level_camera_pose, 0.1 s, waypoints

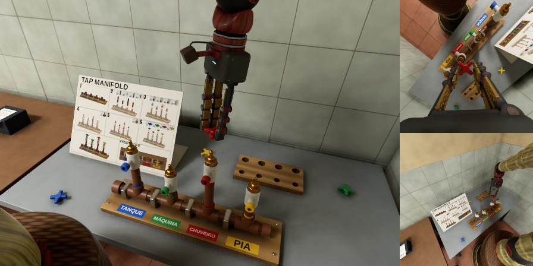R 40 319 491, -10 99 -3, -43 -1 90, 36. Base. Camera 638, 1 57 82, 100 -2 0
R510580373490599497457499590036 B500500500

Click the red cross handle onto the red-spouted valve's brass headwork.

R511583369491599496456500590000 B500501500
